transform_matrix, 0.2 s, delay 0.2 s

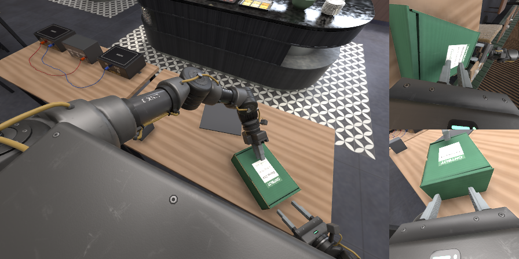R 321 -285 60, 56 69 -47, 77 -63 -1, 66. L 466 -121 116, -49 -61 -62, -39 -48 79, 17. Base. Head 26 58. Camera 112 30 748, 48 23 -85, 44 -90 0
right matrix: 0.299 0.773 0.560 0.321 0.357 -0.635 0.685 -0.285 0.885 -0.005 -0.466 0.060; gripper: 0.066
left matrix: 0.776 -0.393 -0.494 0.466 -0.631 -0.477 -0.611 -0.121 0.004 0.786 -0.618 0.116; gripper: 0.017
base: 0.000 0.000 0.000
head: 0.453 1.014

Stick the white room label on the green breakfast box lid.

right matrix: 0.293 0.778 0.556 0.326 0.366 -0.628 0.687 -0.280 0.883 0.003 -0.469 0.061
left matrix: 0.781 -0.379 -0.496 0.460 -0.625 -0.484 -0.613 -0.125 -0.008 0.789 -0.615 0.110
